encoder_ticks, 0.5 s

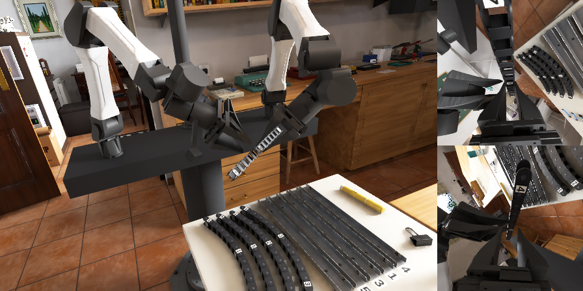R joints 34 8 123 2 51 -92, 395 11 944, 12 84 -54, -55 -39 -74, 32. L joints 17 28 92 46 38 -14, 398 62 932, -8 -80 -60, 59 44 -68, 19. Camera 896 -221 1206, -86 29 -42, 36 93 -9
2431,2140,3452,2072,2627,1002,32,2244,2366,3090,2568,2480,1886,19

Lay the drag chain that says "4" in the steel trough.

2431,2043,3485,2134,2627,1003,32,2248,2345,3130,2470,2578,1981,9
